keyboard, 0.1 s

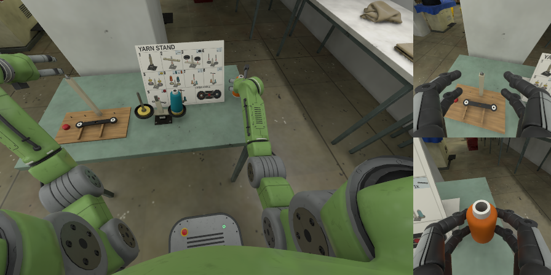R 173 555 678, 2 57 82, 100 0 -3, 37, tips 19 -27 146, 18 27 146, -18 29 146, -18 -29 146. L -536 314 458, -27 53 80, 95 0 32, 76, tips 19 46 146, 18 -46 146, -18 -46 147, -18 46 147. Base. Camera 662, 0 85 53, 100 0 0

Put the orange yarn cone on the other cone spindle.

R> a13 r20 s4 q2 x15
